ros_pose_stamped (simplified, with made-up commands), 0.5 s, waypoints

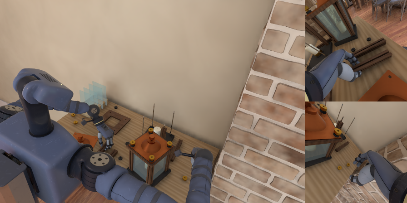R 476 -444 1044, 6 2 -100, 94 33 6, 38, tips 15 20 124, 24 73 126, 6 73 126, -10 40 66, -21 39 59. L 450 80 868, -21 -4 -98, -2 100 -3, 18, tips 15 -30 124, 23 -63 125, 6 -63 125, -10 -40 62, -21 -40 56. Base. Camera -320 -606 1994, 71 36 -61, 50 -86 7
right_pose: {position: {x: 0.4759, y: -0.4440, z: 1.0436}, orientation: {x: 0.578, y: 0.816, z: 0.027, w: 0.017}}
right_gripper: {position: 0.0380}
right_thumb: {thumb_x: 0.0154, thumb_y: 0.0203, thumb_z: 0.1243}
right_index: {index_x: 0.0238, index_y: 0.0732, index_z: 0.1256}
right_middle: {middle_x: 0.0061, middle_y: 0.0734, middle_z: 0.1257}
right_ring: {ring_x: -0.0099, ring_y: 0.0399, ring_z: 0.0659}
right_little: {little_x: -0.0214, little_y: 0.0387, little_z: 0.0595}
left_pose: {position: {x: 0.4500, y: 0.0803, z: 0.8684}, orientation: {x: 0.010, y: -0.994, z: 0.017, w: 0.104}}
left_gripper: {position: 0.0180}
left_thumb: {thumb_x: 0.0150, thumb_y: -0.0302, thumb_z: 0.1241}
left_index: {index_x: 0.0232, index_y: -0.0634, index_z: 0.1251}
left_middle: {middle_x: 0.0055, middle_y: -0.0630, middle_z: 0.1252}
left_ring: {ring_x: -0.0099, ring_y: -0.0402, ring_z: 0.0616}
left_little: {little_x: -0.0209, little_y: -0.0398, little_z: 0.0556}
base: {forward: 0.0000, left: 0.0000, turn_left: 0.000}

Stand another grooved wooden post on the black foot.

right_pose: {position: {x: 0.4758, y: -0.4440, z: 1.0437}, orientation: {x: 0.578, y: 0.816, z: 0.027, w: 0.017}}
right_gripper: {position: 0.0383}
right_thumb: {thumb_x: 0.0155, thumb_y: 0.0204, thumb_z: 0.1243}
right_ring: {ring_x: -0.0100, ring_y: 0.0399, ring_z: 0.0661}
right_little: {little_x: -0.0206, little_y: 0.0388, little_z: 0.0588}
left_pose: {position: {x: 0.4496, y: 0.0807, z: 0.9064}, orientation: {x: 0.010, y: -0.994, z: 0.017, w: 0.104}}
left_gripper: {position: 0.0031}
left_thumb: {thumb_x: 0.0182, thumb_y: -0.0604, thumb_z: 0.1118}
left_index: {index_x: 0.0212, index_y: -0.0483, index_z: 0.1201}
left_middle: {middle_x: 0.0050, middle_y: -0.0482, middle_z: 0.1192}
left_ring: {ring_x: -0.0098, ring_y: -0.0407, ring_z: 0.0575}
left_little: {little_x: -0.0210, little_y: -0.0402, little_z: 0.0522}
base: {forward: 0.0001, left: 0.0000, turn_left: 0.000}
